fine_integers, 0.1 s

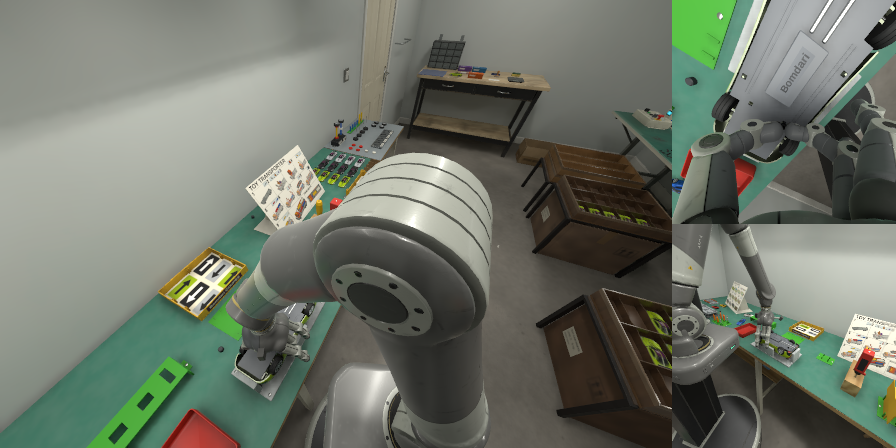R 211 360 97, -1 6 -100, 14 -99 -6, 1, tips 0 -13 158, 30 95 176, 0 11 160, -30 96 176. Base. Camera 21 163 812, 70 5 -71, 8 -100 0
21109,36032,9735,-30762,-2152,132,124,0,-1345,15775,3034,9489,17555,0,1109,15981,-3034,9558,17571,0,0,0

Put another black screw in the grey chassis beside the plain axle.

21113,36046,9625,-30771,-2157,135,538,0,-1600,15782,3034,9456,17569,0,1362,15982,-3034,9539,17579,-1,0,-1
